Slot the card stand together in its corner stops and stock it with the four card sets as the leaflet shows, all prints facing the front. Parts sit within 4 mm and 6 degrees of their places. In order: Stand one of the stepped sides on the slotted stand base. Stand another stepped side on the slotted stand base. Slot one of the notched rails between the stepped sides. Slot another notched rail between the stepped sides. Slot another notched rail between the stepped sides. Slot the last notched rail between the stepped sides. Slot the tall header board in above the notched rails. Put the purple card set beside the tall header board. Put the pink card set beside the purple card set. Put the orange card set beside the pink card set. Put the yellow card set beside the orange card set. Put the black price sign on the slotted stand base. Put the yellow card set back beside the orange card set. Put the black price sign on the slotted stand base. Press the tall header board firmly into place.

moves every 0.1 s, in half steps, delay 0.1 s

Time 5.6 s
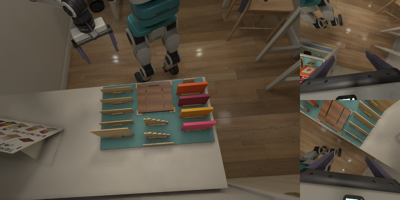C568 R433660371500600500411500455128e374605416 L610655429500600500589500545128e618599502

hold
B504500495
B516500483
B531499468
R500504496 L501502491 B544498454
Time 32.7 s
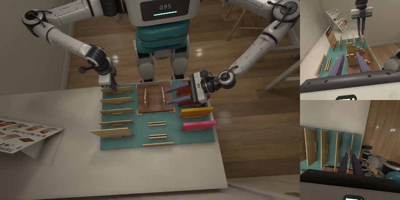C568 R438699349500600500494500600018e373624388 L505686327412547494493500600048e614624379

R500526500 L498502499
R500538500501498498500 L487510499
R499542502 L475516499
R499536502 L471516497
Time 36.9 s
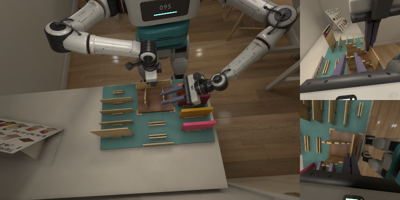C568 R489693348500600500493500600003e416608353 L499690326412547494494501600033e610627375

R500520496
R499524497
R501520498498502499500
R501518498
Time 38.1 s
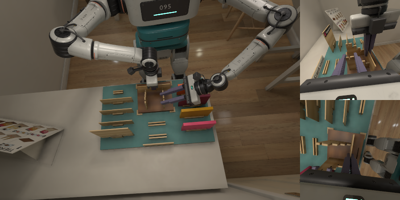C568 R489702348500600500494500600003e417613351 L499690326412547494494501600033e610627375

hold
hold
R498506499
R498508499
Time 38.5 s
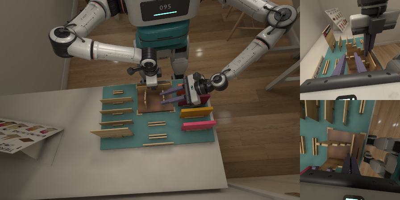C568 R489702347501600500493500600003e416613351 L499690327412547494494501600033e610627375

R498512499
R500516500
R500518500
R498518499
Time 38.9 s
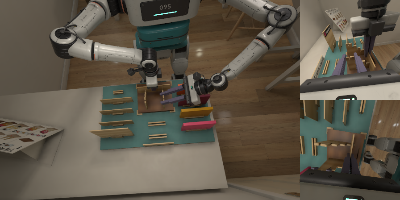C568 R489704347501600500493500600003e417614351 L499690326412547494494501600033e610627375

R498516499
R498516499
hold
hold
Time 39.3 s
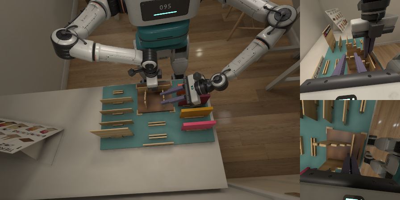C568 R489705347501600500493500600003e417615350 L499690327412546494494501600033e610628375

hold
R498508499
R500502500500500500510
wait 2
R500500500
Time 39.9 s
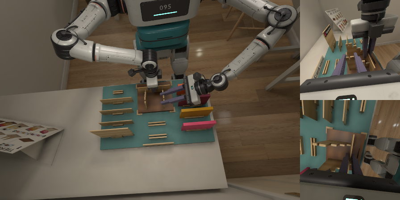C568 R489705347501600500493500600013e417615350 L499690327412546494494501600033e610628375

R500496500
R500478500
R498462499e498474508
R497452501
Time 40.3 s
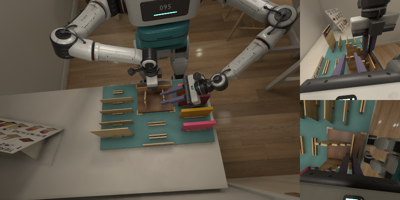C568 R489702347501600500493500600013e417614351 L499690327412547494494501600033e610627375

R492452498
R472464493
R448476486
R423486481
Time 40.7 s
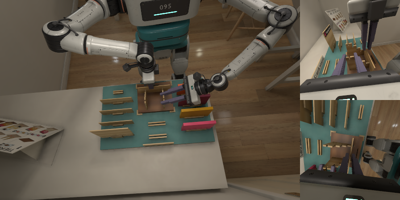C568 R485694346501600500493500600013e413609354 L499690327412547494494501600033e610627375

R409492477502500501503
R404498474
R404502474499500502504e430514552
R403506476e435516555
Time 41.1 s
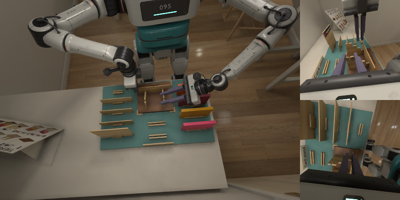C568 R465692341501600500493500600017e396612363 L499690327412547494494501600033e610627375

R403508476e443522555
R407514476
R418520478
R442526485501500503500
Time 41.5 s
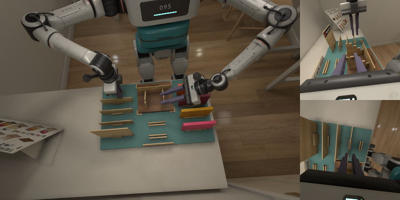C568 R445694336501600500493500600017e383617375 L499690327412547494494501600033e610627375

R467526492
R486520496
R497510498
hold
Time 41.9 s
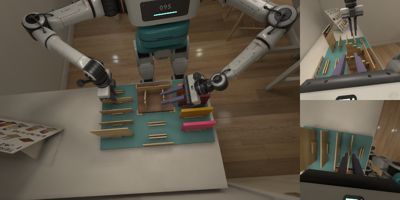C568 R438699334500600500493500600017e379620379 L499690327412547494494501600033e610627375

hold
R502514501
R500528500
R500538500
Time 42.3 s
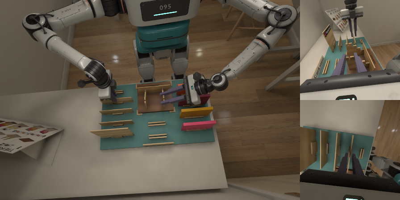C568 R438701334500600500493500600017e379621379 L499690327412547494494501600033e610627375

R501542498
R500536500
R498524499
R500512500
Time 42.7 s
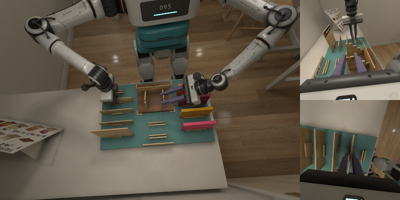C568 R438709334500600500493500600017e380623377 L499690327412547494494501600033e610627375

hold
hold
R500500500500500500483
hold
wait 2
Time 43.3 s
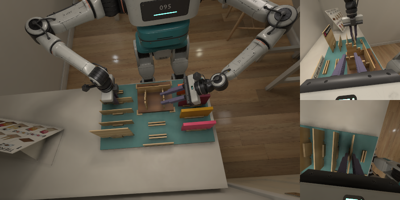C568 R438710334500600500493500600017e380624377 L499690327412547494494501600033e610627375

hold
hold
hold
hold
R500476500e501484503
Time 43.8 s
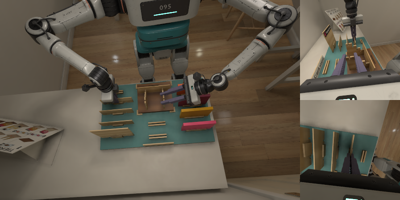C568 R438710334500600500493500600003e380624377 L499690327412547494494501600033e610627375

R500450500
R507424500
R517408503
R540406507
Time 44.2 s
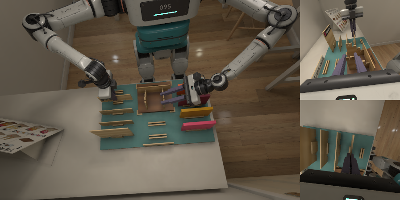C568 R439698334500600500493500600003e380620378 L499690327412547494494501600033e610627375

R563418511
R582438513e548452458
R597456517e559454451
R606472518e568462447
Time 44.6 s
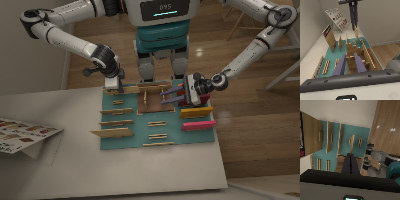C568 R454681336499600500493500600003e386611373 L499690327412547494494501600033e610627375

R607484519e574468448
R606490518e578472453
R604498517e581478457
R586518515e571492462
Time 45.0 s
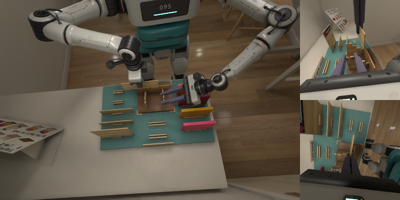C568 R477678341499600500493500600003e403604361 L499690327412547494494501600033e610627375

R563540511e552506470
R535550504e530514480
R513546501
R504528500
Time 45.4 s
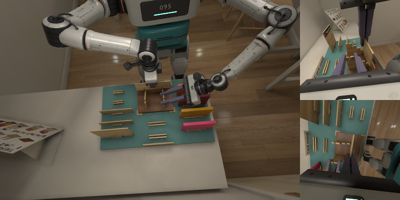C568 R489686343499600500493500600003e416604354 L499690327412547494494501600033e610627375

hold
hold
hold
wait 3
R498510499
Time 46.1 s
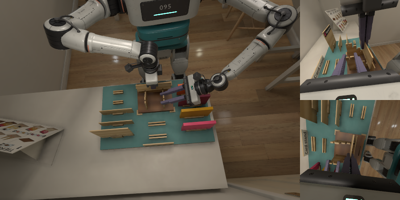C568 R489689343500600500493500600003e417605354 L499690327412547494494501600033e610627375

R499520497
R499522497
R499520497
R499518497
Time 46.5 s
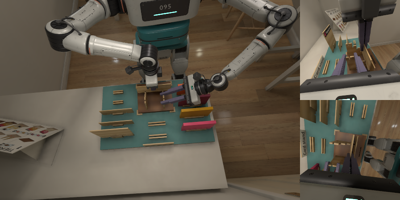C568 R489692342500600500493500600003e417607353 L499690327412547494494501600033e610627375

R498516499
R500518500
R500518500
R500512500
